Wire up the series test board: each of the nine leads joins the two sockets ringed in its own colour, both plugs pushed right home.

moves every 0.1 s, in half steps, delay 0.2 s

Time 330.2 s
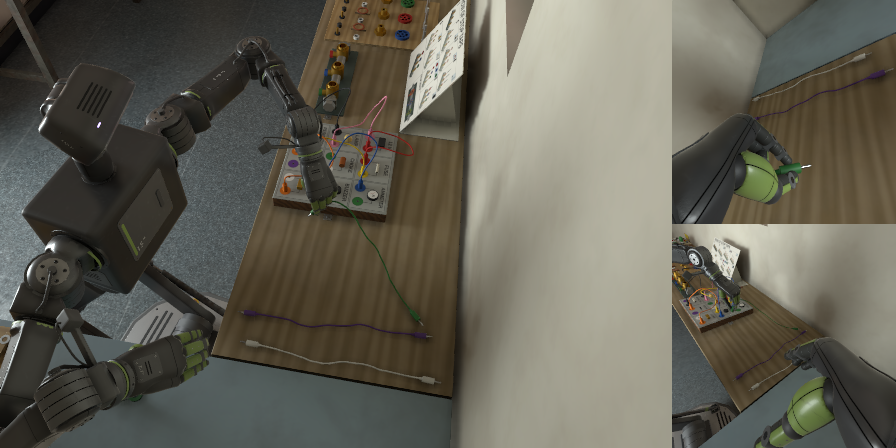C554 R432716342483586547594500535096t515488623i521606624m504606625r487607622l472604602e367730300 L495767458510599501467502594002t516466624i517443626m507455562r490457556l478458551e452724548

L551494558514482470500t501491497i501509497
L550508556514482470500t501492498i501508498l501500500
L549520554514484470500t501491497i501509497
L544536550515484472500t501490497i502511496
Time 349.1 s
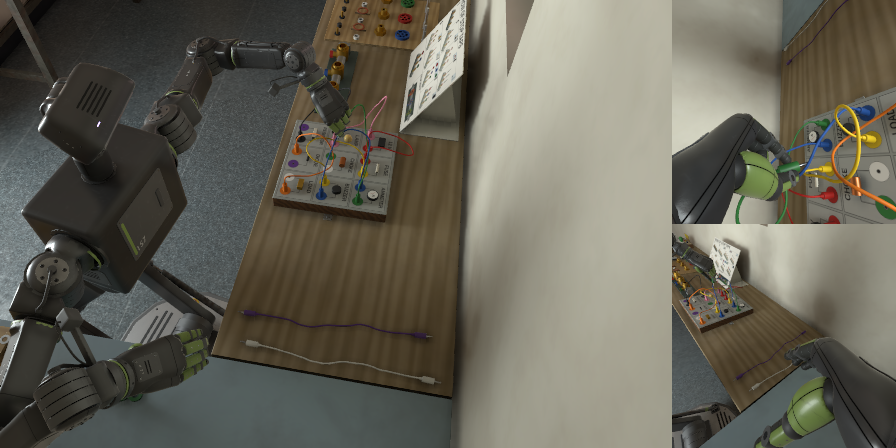C554 R432716342483587547594500535096t515488623i521606624m504606625r487607622l472604602e367730300 L507759518544589512466504594002t517465625i516441626m507455563r490457556l478458551e414735561

L481574538504524476500
L487570527503522479500
L488560519503518482500
L492550514502516485500
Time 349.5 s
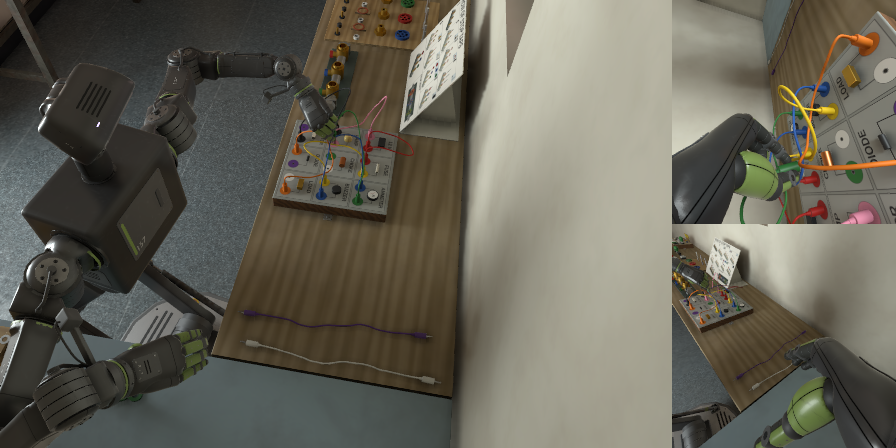C554 R431716342483587547594500535096t515488623i521606624m504606625r487607622l472604602e367730300 L503775528561579506485505599002t517465625i516441626m507455563r490457557l478458551e400743560

L495540510501512487500t498490497m500501501l500500501
L497528507500508493500
L498514504501504497500
hold
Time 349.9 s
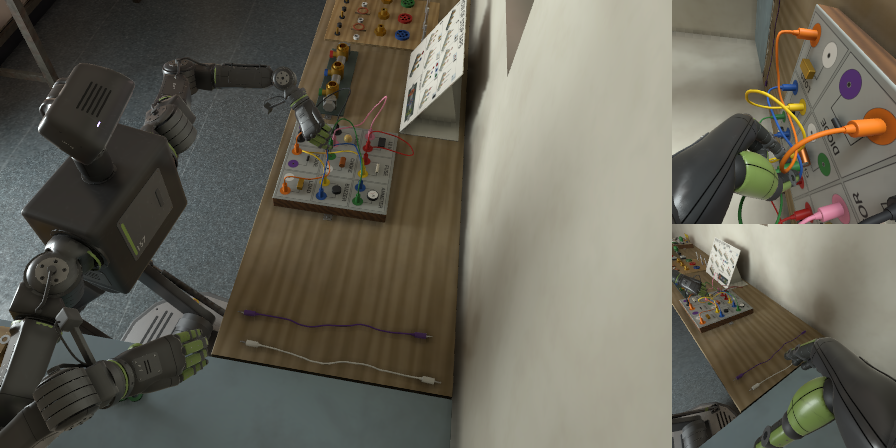C554 R431716342483587547594500535096t515488623i521606624m504606625r487607622l472604602e367730300 L501787531571571499497505600002t517465625i516441626m507455563r490457557l478458551e396750557

hold
L500498500500500500500
hold
L501500497
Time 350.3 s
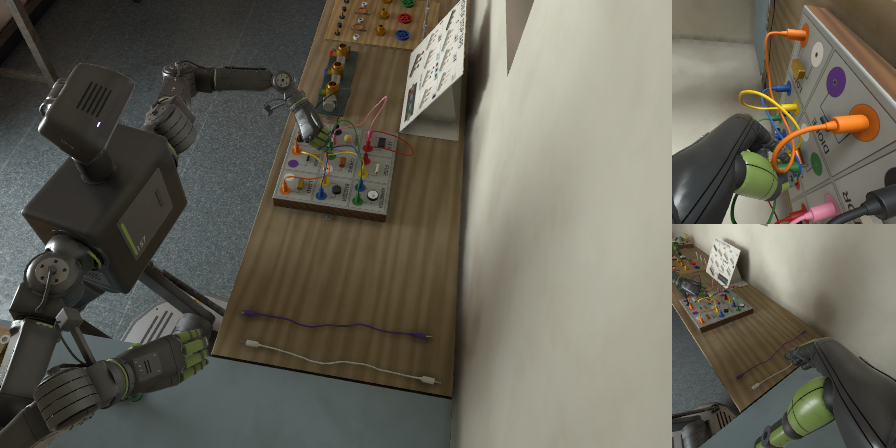C554 R431716342483587547594500535096t515488623i521606624m504606625r487607622l472604602e367730300 L501788532572570497499505600001t515465625i516441626m507456564r490457557l478458552e395751557

L502500492
L502498485499500498500
L504498481
L504498481
L504502481497502499500
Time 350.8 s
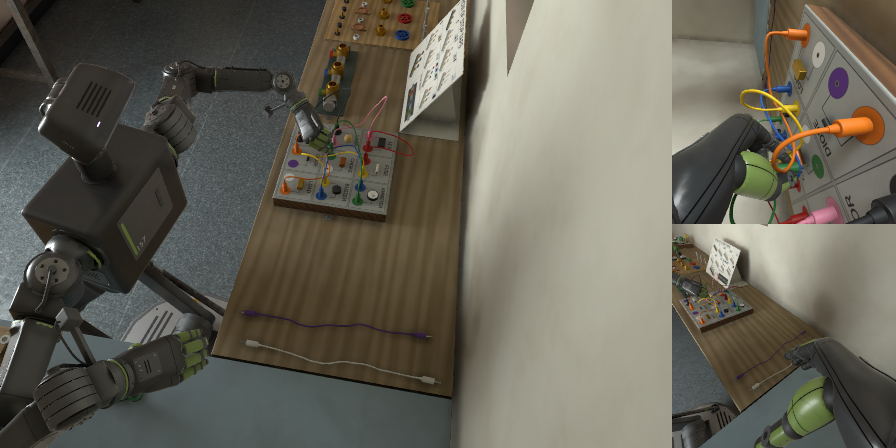C554 R431716342483587547594500535096t515488623i521606624m504606625r487607622l472604602e367730300 L501789530572569497499505600001t515465625i516441626m507456564r490457557l478458552e395751557

L502506485
L503510493
L500512500499500498500
hold
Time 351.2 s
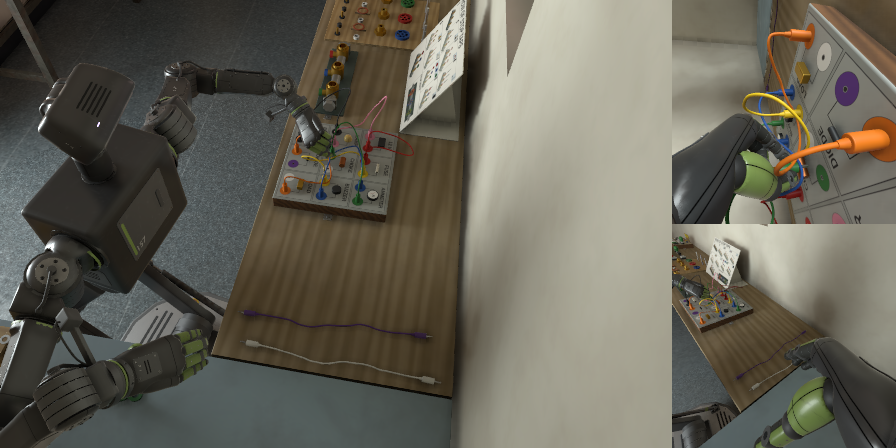C554 R431716342483587547594500535096t515488623i521606624m504606625r487607622l472604602e367730300 L502789526572569496500506600001t515465625i516441626m507456564r490457557l478458552e396752557

hold
hold
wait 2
L502500499
hold
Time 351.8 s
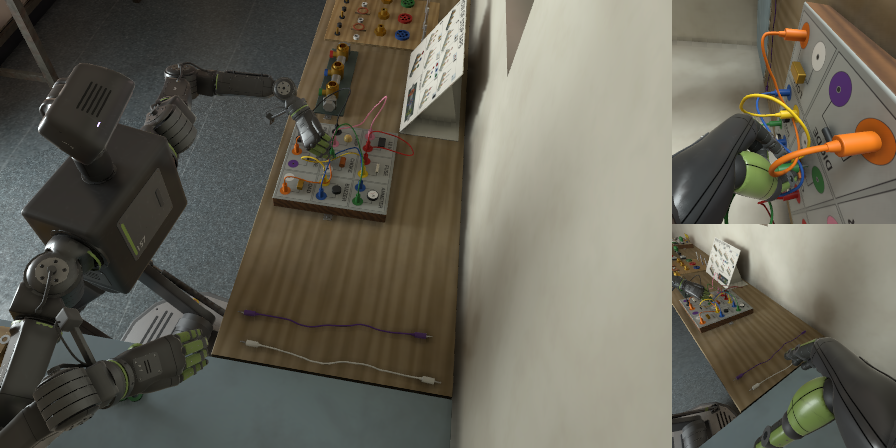C554 R431716342483587547594500535096t515488623i521606624m504606625r487607622l472604602e367730300 L502791526573568495500507600001t515465625i516441626m507456564r490457557l478458552e396753557

L501500497
hold
hold
hold
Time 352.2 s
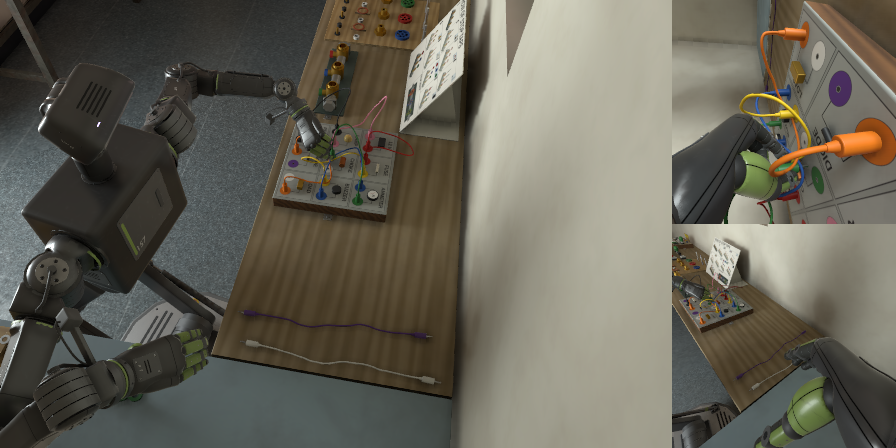C554 R431716342483587547594500535096t515488623i521606624m504606625r487607622l472604602e367730300 L502791526573568495500507600001t515465625i516441626m507456564r490457557l478458552e397753557

L502480499
L503460498
L504442495
L505428492e508486505
L506416491e513484506
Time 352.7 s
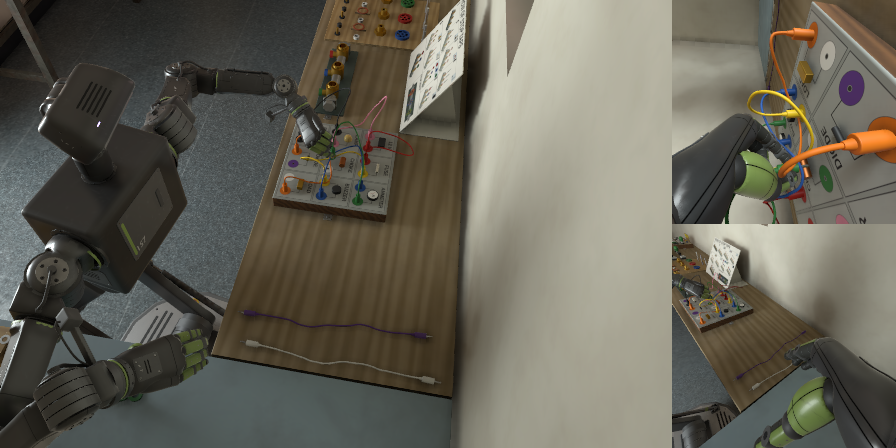C554 R431716342483587547594500535096t515488623i521606624m504606625r487607622l472604602e367730300 L503786526573568495500507600001t515465625i516441626m507456564r490457557l478458552e397750557

L509408492e517480508
L507414493t501490497
L505420492
L505432492
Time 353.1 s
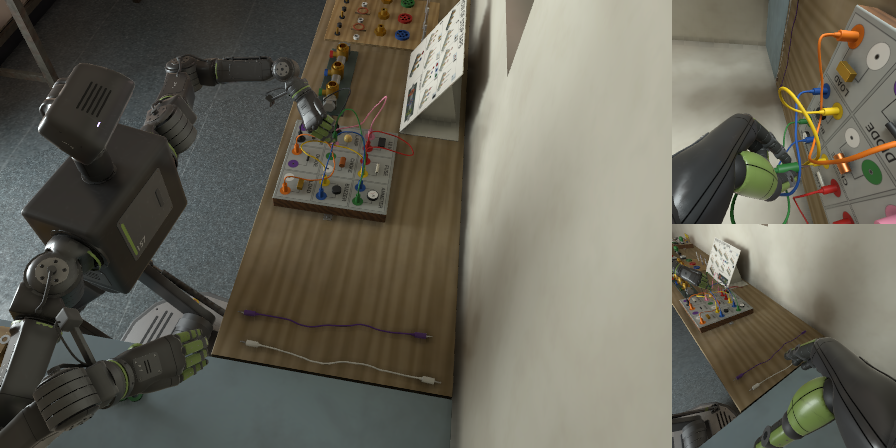C554 R431716342483587547594500535096t515488623i521606624m504606625r487607622l472604602e367730300 L504770524573568495500507600001t515465625i516441626m507456564r490457557l478458552e399747559

L504446495
L503460498
L502470496
L501482497
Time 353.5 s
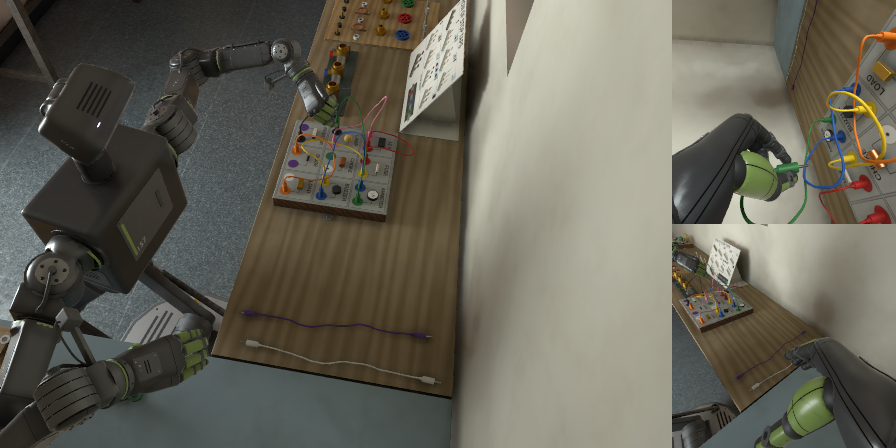C554 R431716342483587547594500535096t515488623i521606624m504606625r487607622l472604602e368730300 L505755523573569495500507600001t515464625i516441626m507456564r490457557l478458552e403743560

hold
hold
hold
hold
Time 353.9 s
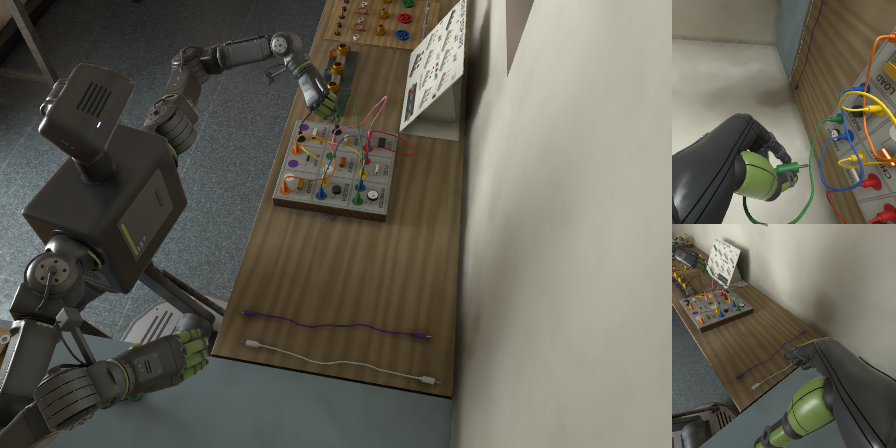C554 R431716342483587547594500535096t515488623i521606624m504606625r487607622l472604602e368730300 L505751523573569495500507600001t515464625i516441626m507456564r490457557l478458552e405742560

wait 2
L499506513
L494516528
L491528539
L490538544
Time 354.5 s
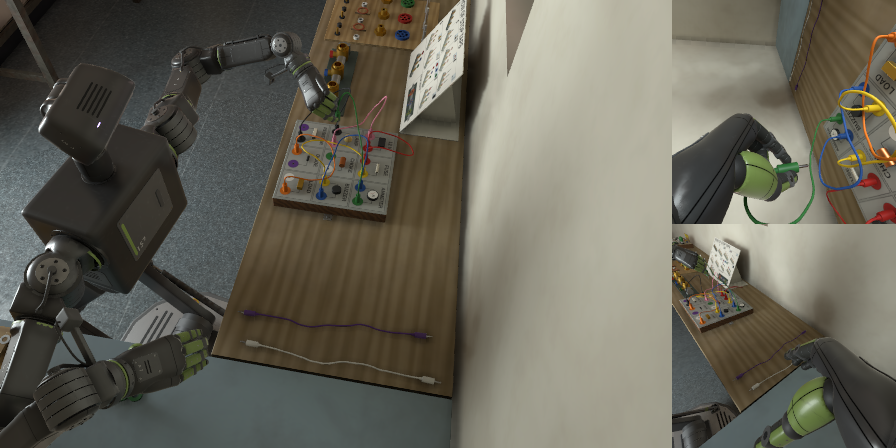C554 R431716342483587547594500535096t515488623i521606624m504606625r487607622l472604602e368730300 L505751524573568495500507600001t515464625i516441626m507456564r490457557l478458552e404742560

L490556537e479524492
L492572524e477528491
L495580510
L497580502
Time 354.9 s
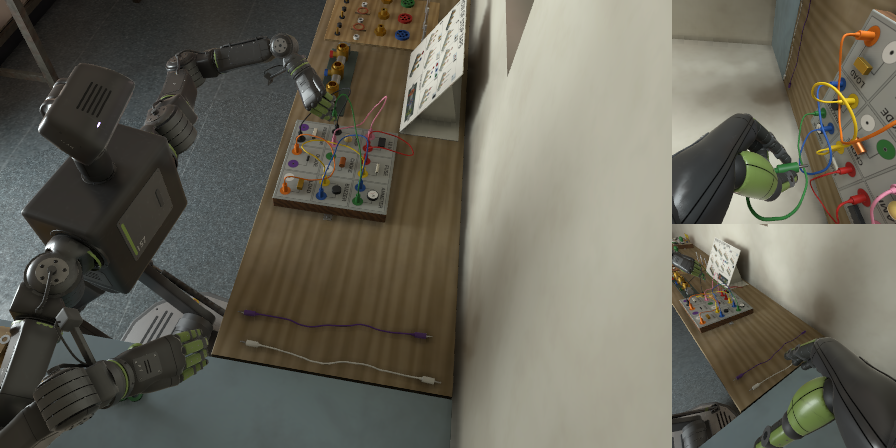C554 R431716342483587547594500535096t515488623i521606624m504606625r487607622l472604602e367730300 L503760533573568495500507600001t515464625i516441626m507456564r490457557l478458552e400746559

L498570497
L497560492i502510497
L498552489i501509497
L497542488
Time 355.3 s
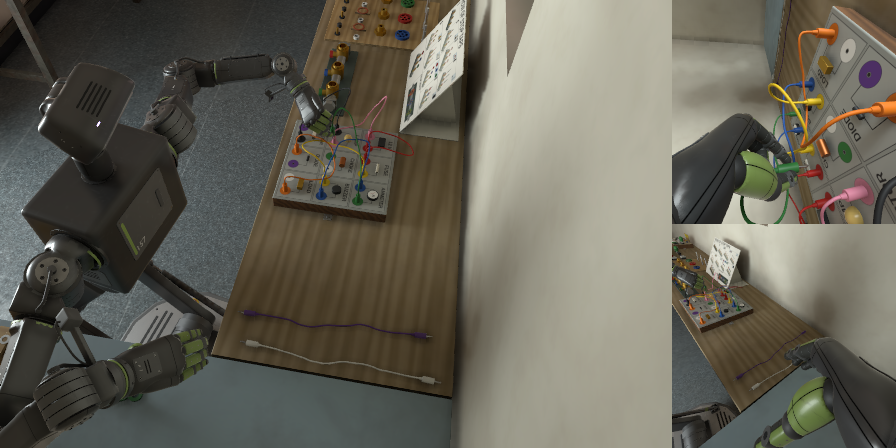C554 R431716342483587547594500535096t515488623i521606624m504606625r487607622l472604602e367730300 L502778534573568495500507600001t515464625i516441626m507456564r490457557l478458552e397750557

L498532489
L498524494
L499512498
hold
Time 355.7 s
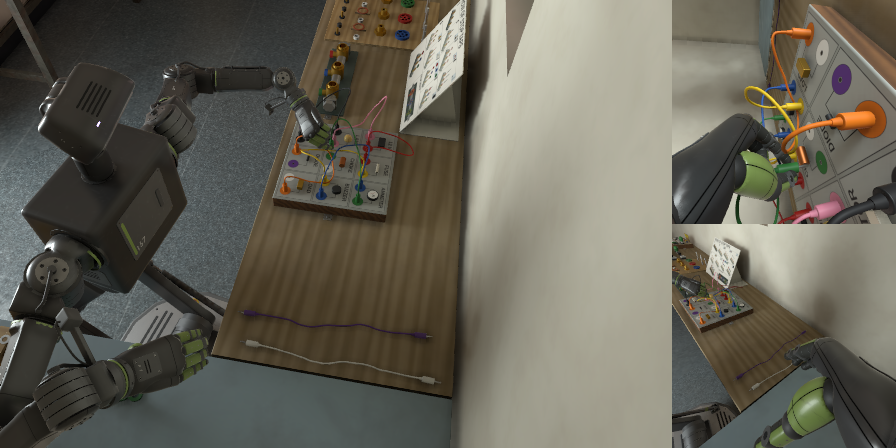C554 R431716342483587547594500535096t515488623i521606624m504606625r487607622l472604602e367730300 L502788531573568495500507600001t515464625i516441626m507456564r490457557l478458552e396753556

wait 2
L500500500
L500506500498500501500t501492498i501508498r500501500
L498512501i501507498
L498510501498500501500m499500501r500501501l501501501
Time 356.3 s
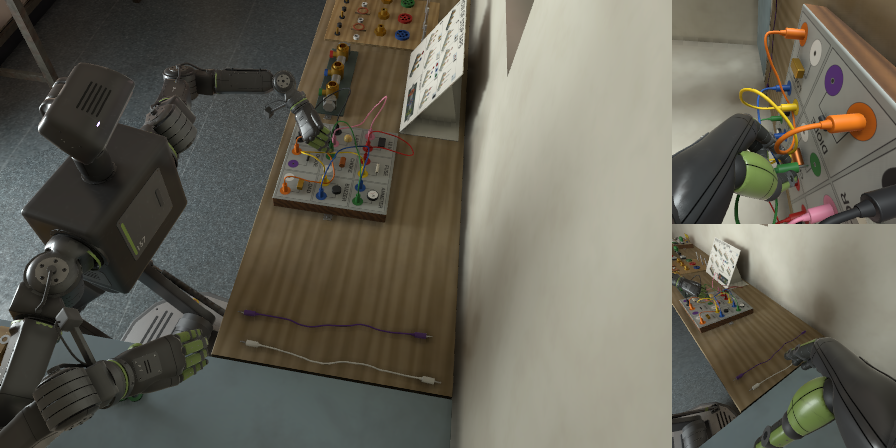C554 R431716342483587547594500535096t515488623i521606624m504606625r487607622l472604602e367730300 L501789531573568495500507600001t515464625i516441626m507456564r490457557l478458552e396753556

L500506500
Lm500500502
L501502497
L502502499l500500501
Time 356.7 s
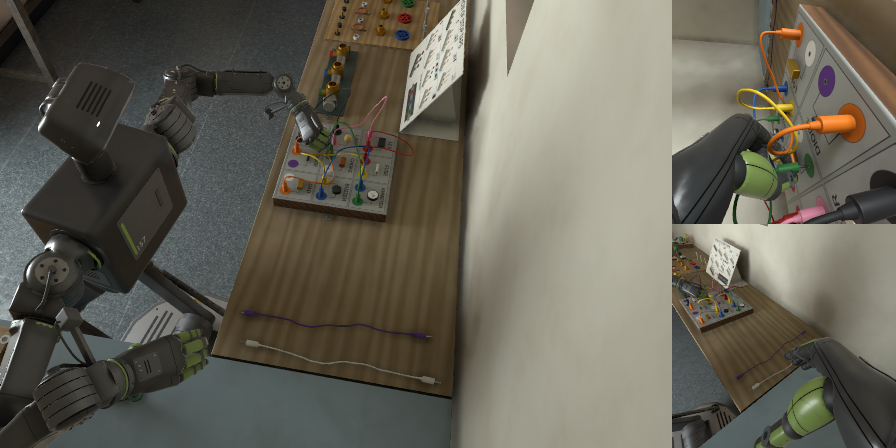C554 R431716342483587547594500535096t515488623i521606624m504606625r487607622l472604602e367730300 L501792532572569494500508600001t515465625i516441626m506456564r490458558l479459552e396754556

L502502499
L500502500
hold
L498502501
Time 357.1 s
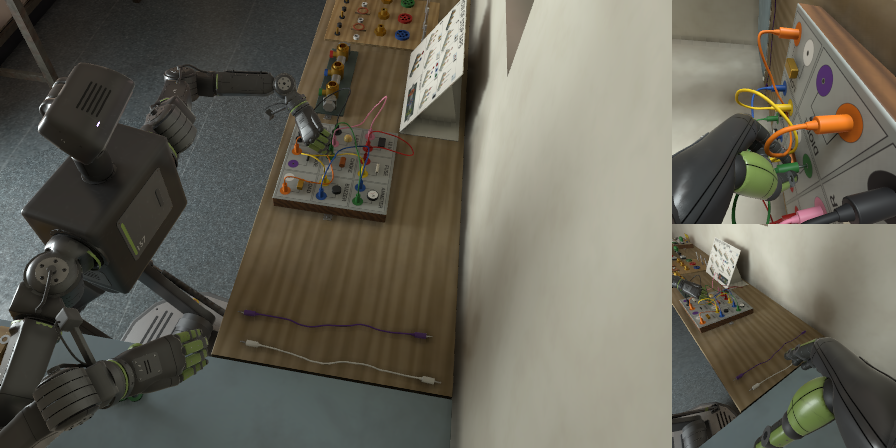C554 R431716342483587547594500535096t515488623i521606624m504606625r487607622l472604602e367730300 L501792531572569494500508600001t515465625i516441626m507456566r490458558l478459553e396754556

L497502499
hold
L501500497
L502502499
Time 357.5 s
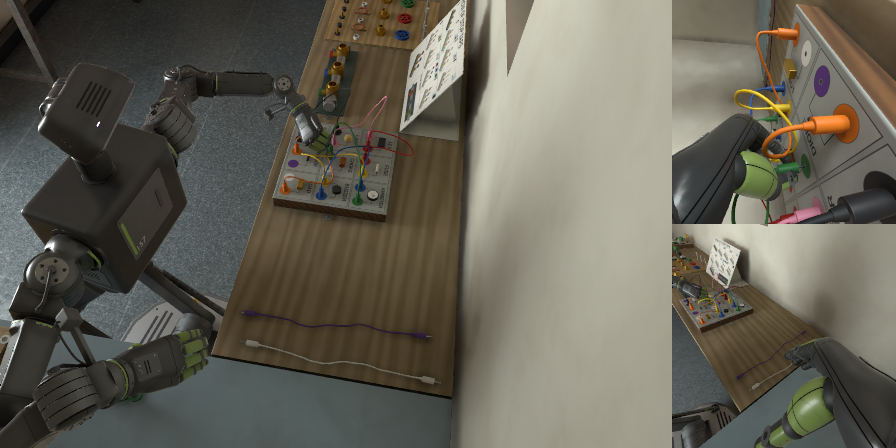C554 R431716342483587547594500535096t515488623i521606624m504606625r487607622l472604602e367730300 L501793532572569494500508600001t515465625i516441626m507456566r490458558l478459553e396755556

hold
Lm500500501r500500501
Lt501491497i501509497
Lt502489497i502510497m500500499r500500499l500500499
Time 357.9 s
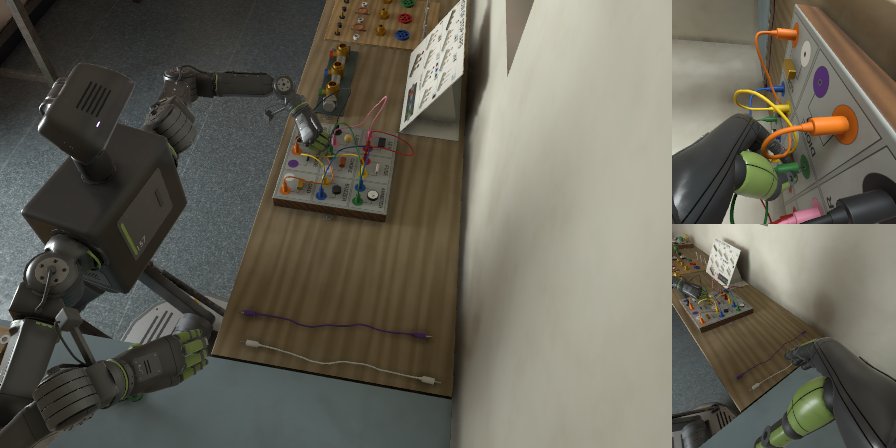C554 R431716342483587547594500535096t515488623i521606624m504606625r487607622l472604602e367730300 L501793531572569494500508600001t514465625i516441626m507456566r490458558l478459553e396755556

Lm500500498l500499498
Lt501492498i501507498l500500499
L502502499t501491497i501509497
hold
hold
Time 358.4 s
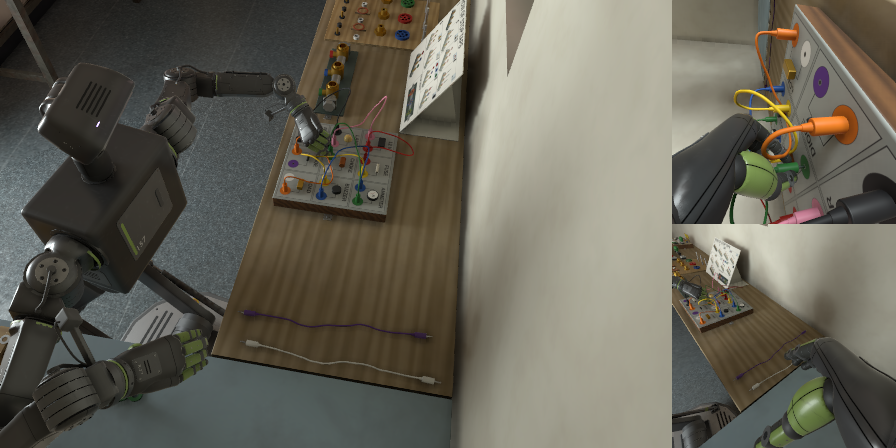C554 R431716342483587547594500535096t515488623i521606624m504606625r487607622l472604602e367730300 L501793531572569494500508600001t514464625i516441626m507456565r490458558l478459552e396755556

Lt502490497i502510497
Lt502488497i502511497m500500499r499499499l501499499
Lt502487496i502512496
Lt502486495i502514495m500499499l500499499
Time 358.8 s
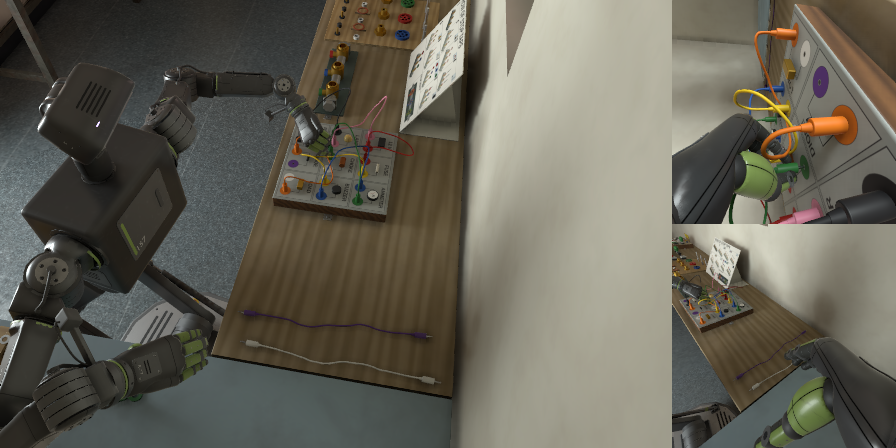C554 R431716342483587547594500535096t515488623i521606624m504606625r487607622l472604602e367730300 L501793531572569494500508600001t514464625i516441626m507456565r490458557l478459552e396755556

Lr500500499
L502502499503500501500t502485495i502514495m500500499
L502502499512500500500
L502502499518500498500
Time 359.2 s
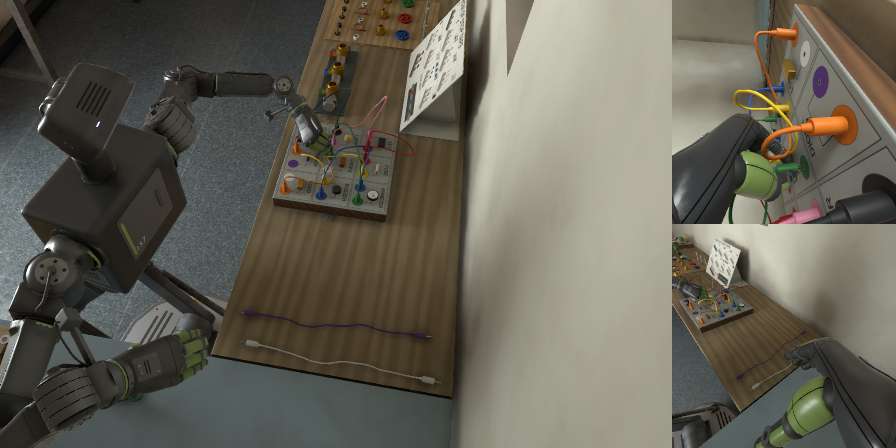C554 R431716342483587547594500535096t515488623i521606624m504606625r487607622l472604602e367730300 L501793531572569495500508600001t514464624i516441626m507455563r490457556l478458551e396755556

L501504502512500500500
hold
L501504502
hold
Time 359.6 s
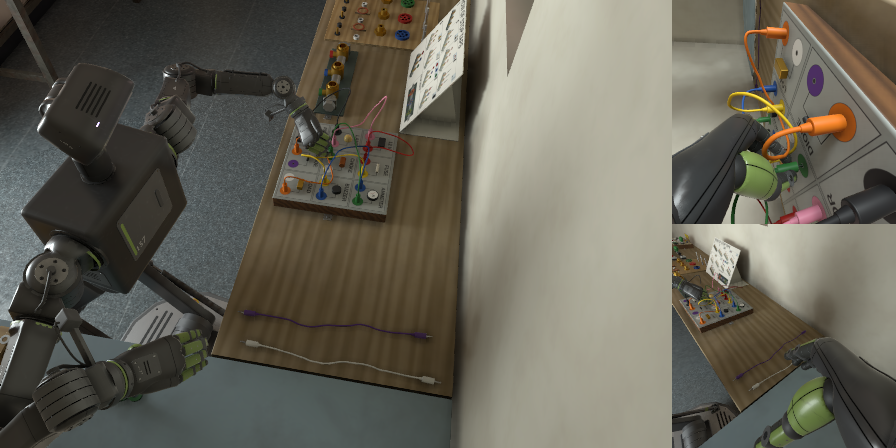C554 R431716342483587547594500535096t515488623i521606624m504606625r487607622l472604602e367730300 L501794531573569500500499600000t515464624i516441626m507455563r490457556l478458551e396752556

hold
L506494501501498516500
L507488500499498532500t501488496i502512496m500500501r500500501l501501501
L511484498500500538500t501496498i501505498m500502504r500501502l500500503
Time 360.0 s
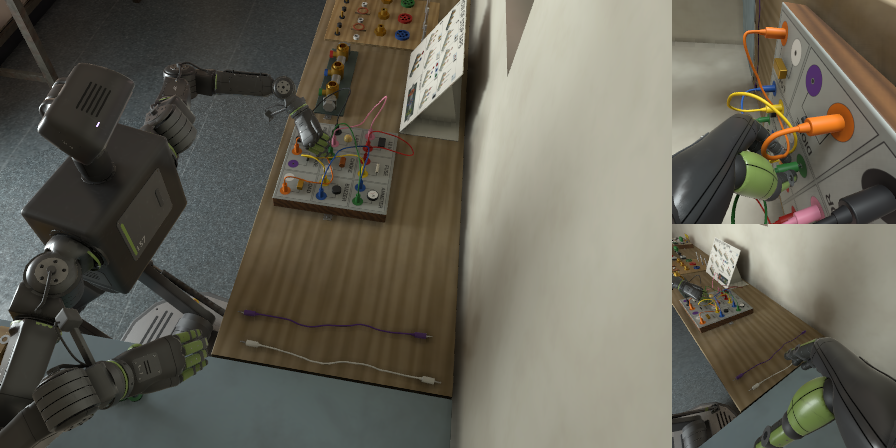C554 R431716342483587547594500535096t515488623i521606624m504606625r487607622l472604602e367730300 L501794532571570500500500600000t515464624i516441626m507455563r490457556l478458551e396752556

L511482498500500538500t500504499i500498499m499503507r500501505l501502506
L510478496499500536500t499505500i499496500m499501506r500502508l500501504
L510476496499500536500t498505500i499496500m500500504
L510480496500500538500m500500502r500501504l500500502
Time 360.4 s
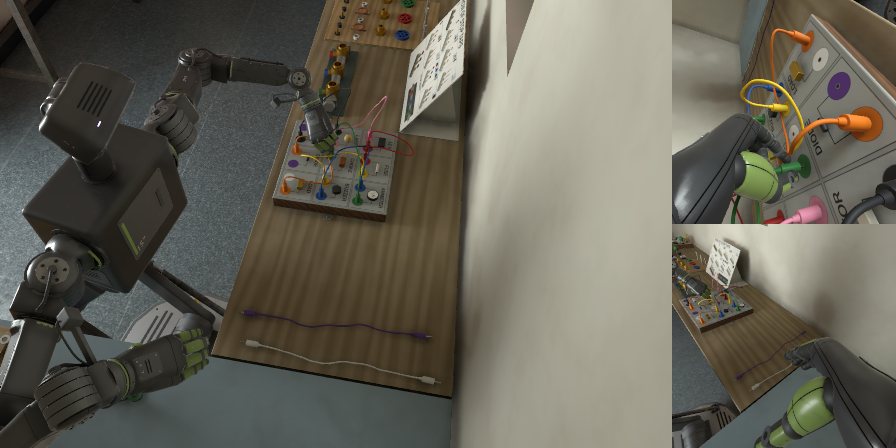C554 R432716342483587547594500535096t515488623i521606624m504606625r487607622l472604602e367730300 L502792532549587500500500600002t516466624i516440625m506458568r490459560l478460555e407742560

L510486496501500535500t500501500i500499500m500500502r500500502
L505492497499498522500m500500502
Lm500500502l501500501
L497498499500500500500m500499502
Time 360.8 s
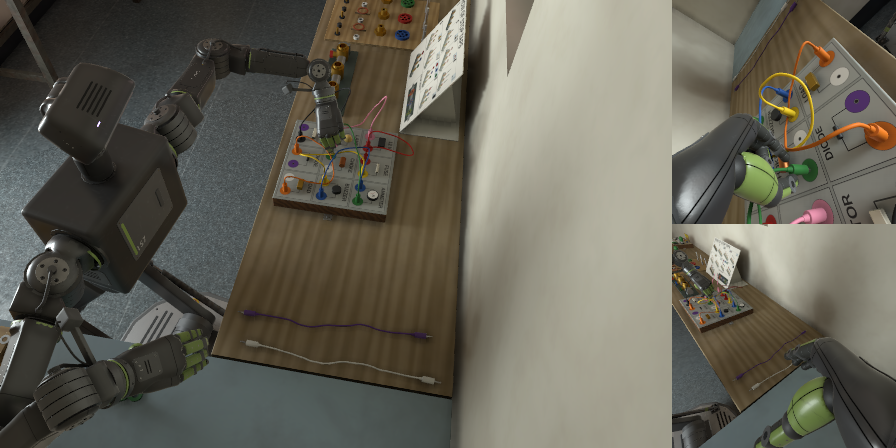C554 R432716342483587547594500535096t515488623i521606624m504606625r487607622l472604602e367730300 L504789531525597499500501600007t515470624i515437625m506458572r490460566l478460558e421735560

hold
Ll500501501
hold
L501496502t500496500i500505500
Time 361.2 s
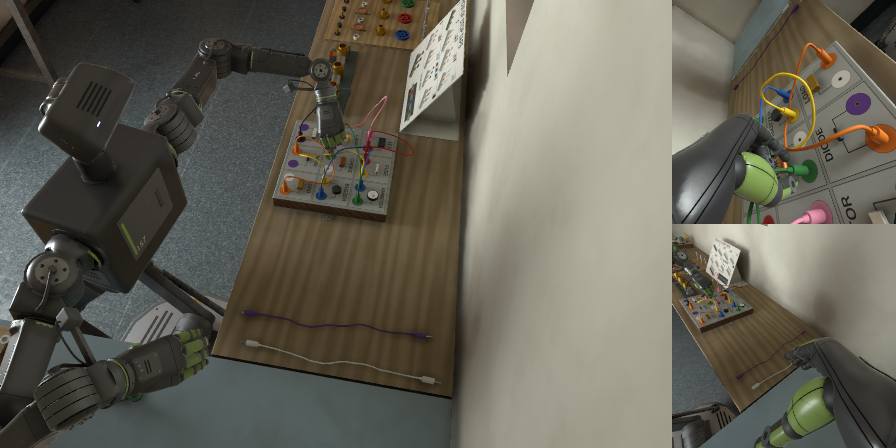C554 R431716342483587547594500535096t515488623i521606624m504606625r487607622l472604602e367730300 L503789531524597499499501600008t515469624i515437625m506457574r490460566l479460559e422734560

L502492503
Lt500496500i501505500
L500496500t500496500i500504500
Lt500498500i500501500
L499500498t501496499i501506498r500500499
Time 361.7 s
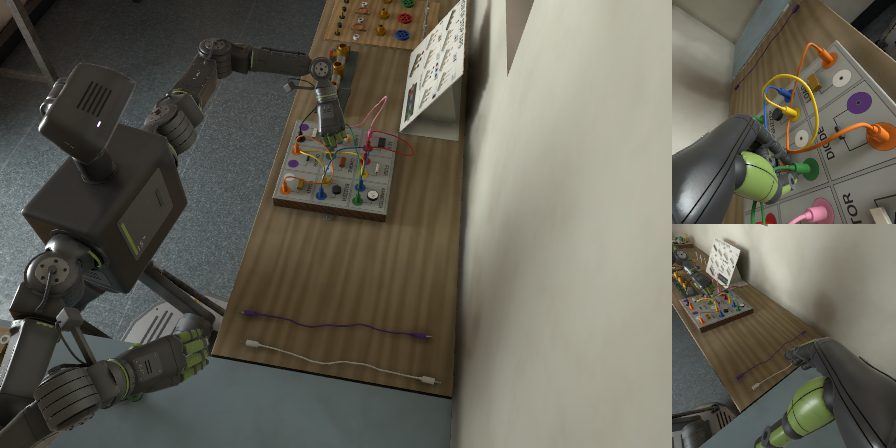C554 R432716342483587547594500535096t515488623i521606624m504606625r487607622l472604602e367730300 L504788532524597499499501600002t515466624i516442626m506457574r490460566l478461559e423734560

L497504499t500498500i500501500r501500500
L497508499t500494498i501506498m500500499r500500499
L497512499t501488496i502513495m500500497r500500497l501500497
L497514499t502483494i503518493
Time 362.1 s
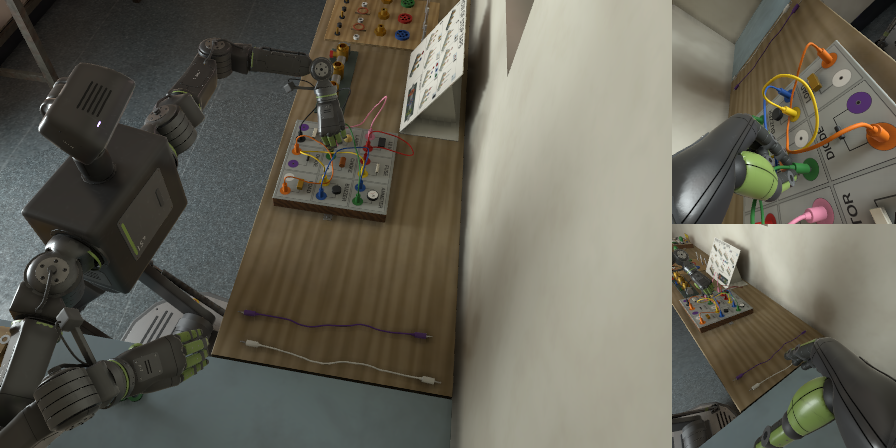C554 R432716342483587547594500535096t515488623i521606624m504606625r487607622l472604602e367730300 L503788532524597499499501600000t515463624i516444625m506457574r490460566l478461559e423734560

L498516501m500500497r500500497
L498520504m500500497r500500497l501499498
L498522504t502485495i503515494m500500497l501499498
L498522504t502487496i502513495m500500497r500500497l500500498
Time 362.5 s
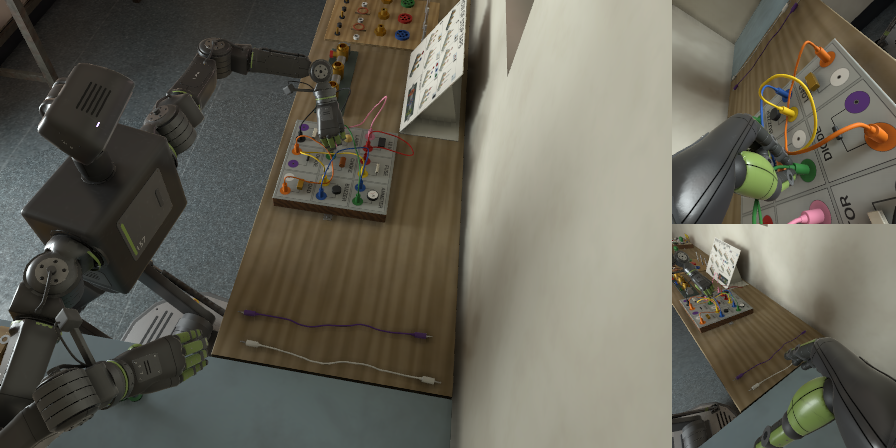C554 R431716342483587547594500535096t515488623i521606624m504606625r487607622l472604602e367730300 L503790531524597499499501600000t515462624i516446625m507457571r490460563l479461557e423734560

L498526504t502489496i502510496m500500497l500500498
L498528504t502490497i501508497m500500497r500499497l500500498
L497528507t502491498i501507498m500500497l500499498
L497528507t502492498i501505498
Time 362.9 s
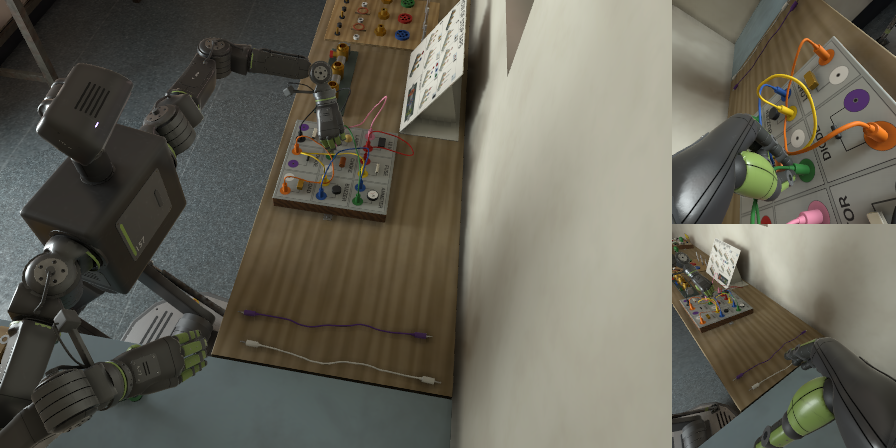C554 R431716342483586547594499535096t515488623i521606624m504606625r487607622l472604602e367730300 L503791531525597499499502600000t514463624i517447625m507456567r490460560l479460554e423734560

Lt502493498m500499499r499498499
Li501505498m500499501r499499500l500500501
Lr500499501
L497522507t502494498i500504499m500500502r500500502
L497512507t502501500i500497501m500502504r500502503l500500502
L497502507t502508501i499489501m500501504r500503504l500501503
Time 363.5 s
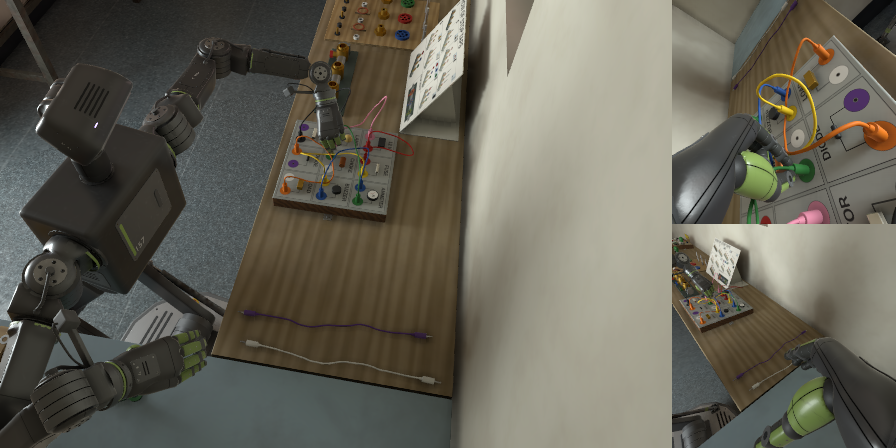C554 R431716342483587547594499535096t515488623i521606624m504606625r487607622l472604602e367730300 L503791531525597499499502600000t513463624i517447624m507455565r490458558l478459553e423734560

L498494504t502510501i499487501m500502505r500502504
L493484500t501509500i499488500m500501505r500500502e491510501
L482470497t500504500m499500505r500500502l500500502
L476454492499500503500i500498500m499499502r500500502
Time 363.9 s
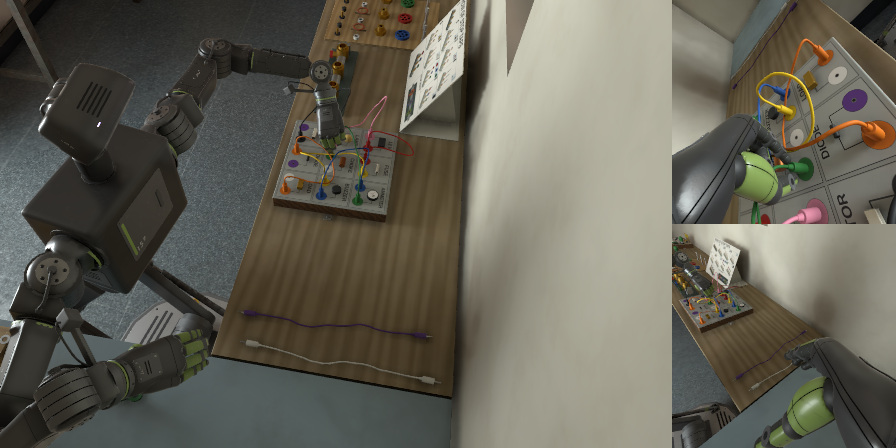C554 R432716342483587547594500535096t515488623i521606624m504606625r487607622l472604602e367730300 L503791532524597499499501600007t515469625i516438625m507457570r490461562l478460556e422734560

L474438485499502510500m500499501r500500502
L479422478501502516500i500501500l501500502
L485408472500502519500r500499501
L486414455501504521500r500499501
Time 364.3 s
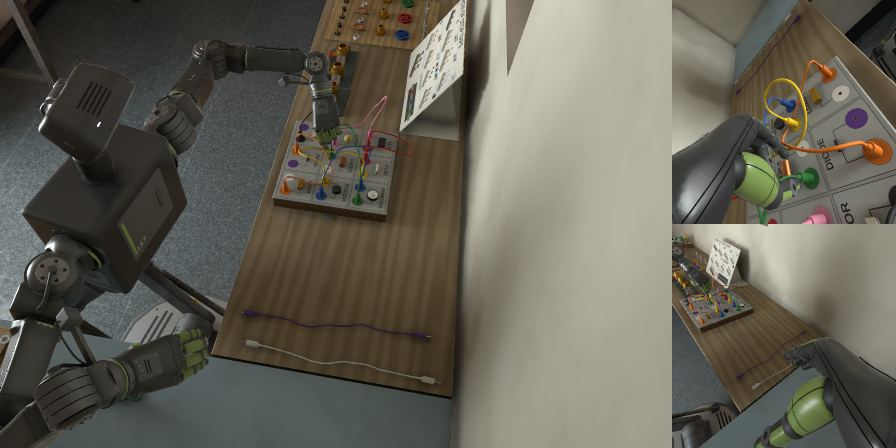C554 R431716342483587547594500535096t515488623i521606624m504606625r487607622l472604602e367730300 L499781530521598499500501600014t515474625i516432625m506457574r490461565l478460558e419735560

L480434430501504521500l500501501
L475458412501502521500
L473484401501502521500
L473502397501502521500
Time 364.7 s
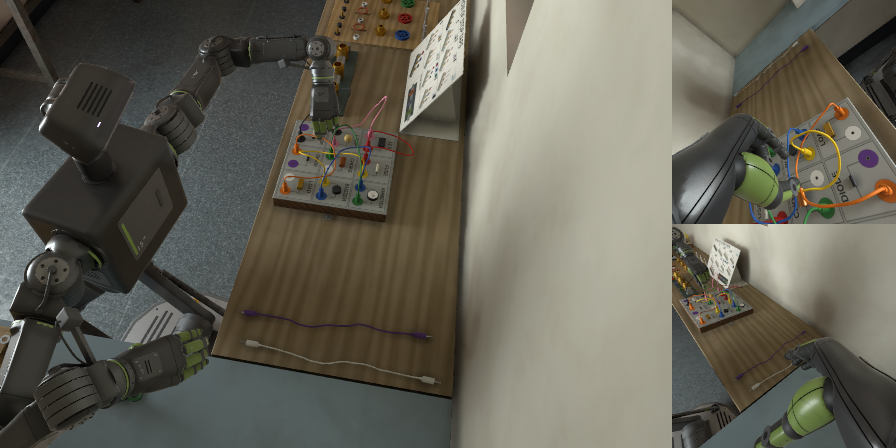C554 R432716342483587547594500535096t515488623i521606624m504606625r487607622l472604602e367730300 L494764520506600499502501600014t515474625i516433625m506457574r490460566l479461559e426732559

L471514398498502520500
L471522398498504520500
L470526401501504521500
L472530399501502521500
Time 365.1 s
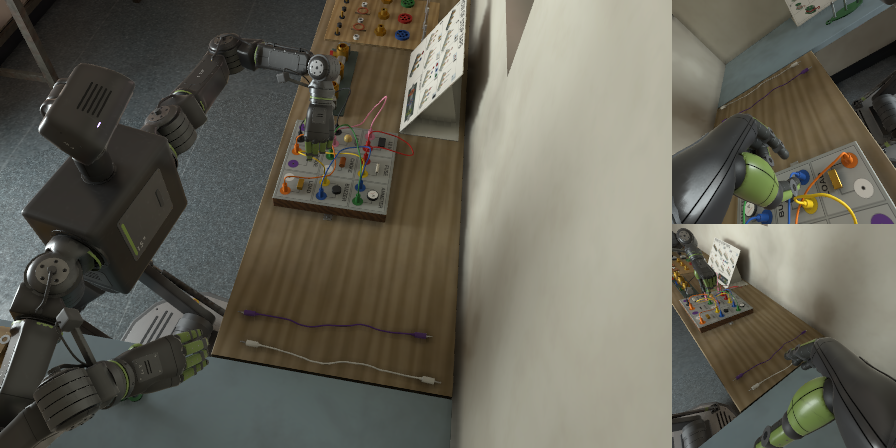C554 R432716342483587547594500535096t515488623i521606624m504606625r487607622l472604602e367730300 L488763498490600500504500600014t515474625i516433625m506457574r490460566l478461560e434728557

L473532401500502519500e558480468
L471534402500502519500e563478460
L472536404500502519500e566482454
L472538404500502519500e571492443
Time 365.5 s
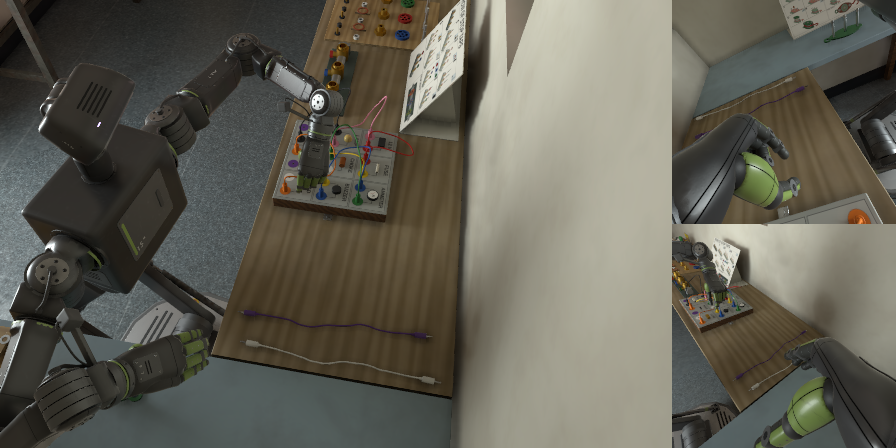C554 R432716342483587547594500535096t515488623i521606624m504606625r487607622l472604602e367730300 L481770475475597502507500600014t515474625i516433625m506457574r490460566l478461560e446724551

L471536402500502519500e571494436
L471538405500502519500e568498431
L471540405500502519500e567508420
L471540405500502519500e563518416
